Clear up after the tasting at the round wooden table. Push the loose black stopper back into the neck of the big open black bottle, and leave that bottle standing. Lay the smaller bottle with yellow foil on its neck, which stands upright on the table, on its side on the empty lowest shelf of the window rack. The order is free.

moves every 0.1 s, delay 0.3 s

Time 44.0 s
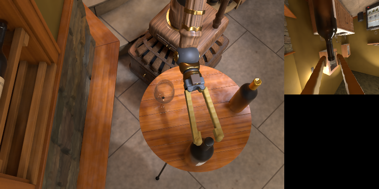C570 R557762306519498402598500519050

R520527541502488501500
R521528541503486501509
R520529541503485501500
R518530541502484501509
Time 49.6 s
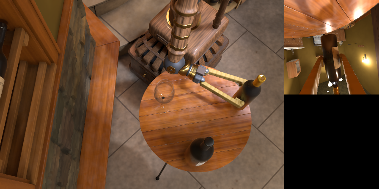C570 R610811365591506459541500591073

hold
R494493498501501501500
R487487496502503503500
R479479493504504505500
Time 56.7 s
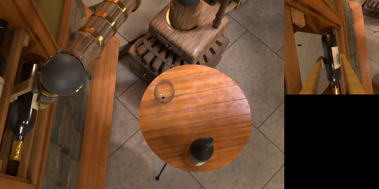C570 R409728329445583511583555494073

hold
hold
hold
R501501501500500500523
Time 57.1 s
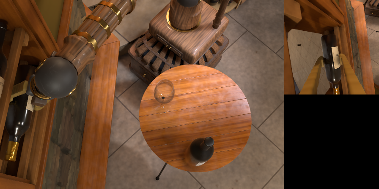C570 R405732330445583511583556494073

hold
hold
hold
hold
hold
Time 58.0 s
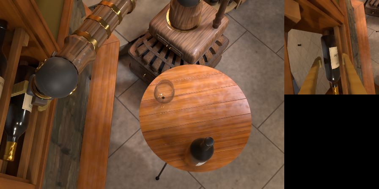C570 R405732330445583511583556494096

R518483499
R524480499
R532479498
R542483497
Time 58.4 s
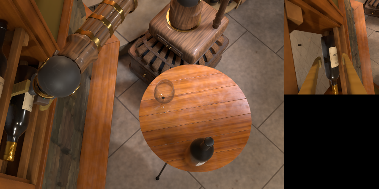C570 R408729330445583511583556494096

R548486497
R549486497
R541488497
R530492498
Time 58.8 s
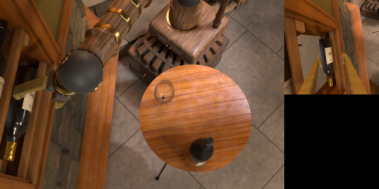C570 R424722329444582511582556495096

R517495499
R507498500
hold
hold
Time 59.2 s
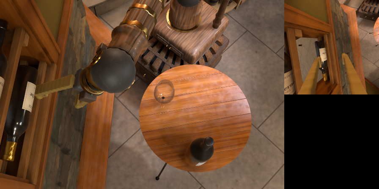C570 R439717328444582511582557495096

hold
hold
hold
hold
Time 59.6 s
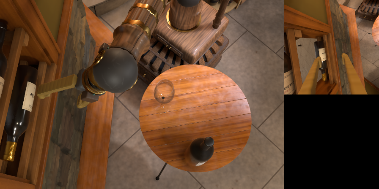C570 R440717328445583511583556494096

hold
hold
hold
hold
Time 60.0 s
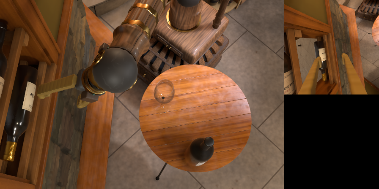C570 R440717328445583511583556494096

hold
hold
hold
hold
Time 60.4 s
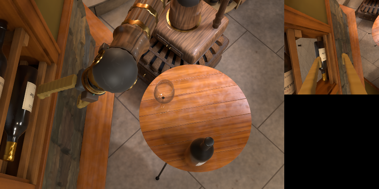C570 R440717328445583511583556494096

done
